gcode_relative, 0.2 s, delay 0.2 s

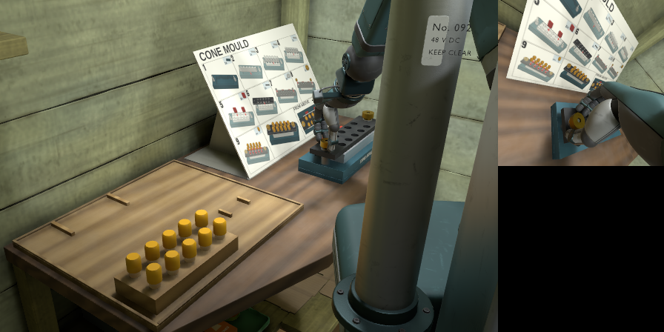R 594 186 86, 2 -2 -100, 94 34 2, 40, tips 16 19 124, 21 74 126, 4 74 125. Base. Camera -421 262 515, 89 8 -44, 10 -100 1

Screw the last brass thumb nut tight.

G91 G1 X-1.0 Y-0.3 Z-0.8 A-4.4 B-2.2 C6.6 S39.8
